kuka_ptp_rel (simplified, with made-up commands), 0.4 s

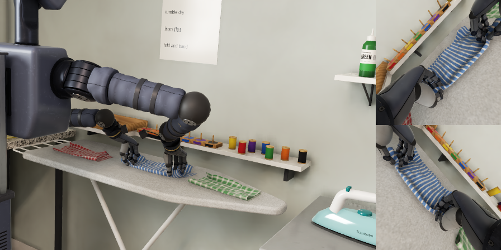R joints 64 74 -95 118 -145 36 -127, 472 -292 892, 4 2 -100, 96 29 4, 0, tips 16 48 117, 21 60 123, 4 60 122, -13 64 122, -28 66 109. L joints 52 10 -81 99 17 -81 67, 486 -89 893, 4 -1 -100, -95 30 -4, 8, tips 16 -40 120, 21 -60 123, 4 -65 124, -13 -63 122, -27 -66 110. Torso joints 759. Base. Camera -926 -1121 1403, 86 47 -19, 49 -87 7

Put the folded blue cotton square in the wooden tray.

R: PTP_REL {A1 2.91, A2 -0.57, A3 -3.25, A4 -0.61, A5 -0.15, A6 -0.56, A7 0.93}
R: SET_thumb({thumb_x -1.9, thumb_y -13.5, thumb_z 8.5})
R: SET_index({index_x 0.1, index_y 4.9, index_z 2.7})
R: SET_middle({middle_x 0.0, middle_y 0.0, middle_z 1.5})
R: SET_ring({ring_x 0.0, ring_y -4.2, ring_z 0.0})
R: SET_little({little_x -0.2, little_y -4.1, little_z 0.0})
L: PTP_REL {A1 0.13, A2 -0.27, A3 0.15, A4 -0.76, A5 0.20, A6 0.40, A7 -0.30}
L: GRIP(0.0)
L: SET_thumb({thumb_x 1.5, thumb_y -12.2, thumb_z -5.2})
L: SET_index({index_x -0.9, index_y 9.0, index_z -3.2})
L: SET_middle({middle_x 0.0, middle_y 6.4, middle_z -1.4})
L: SET_ring({ring_x 0.0, ring_y 3.6, ring_z 0.0})
L: SET_little({little_x -0.1, little_y 4.8, little_z -0.3})
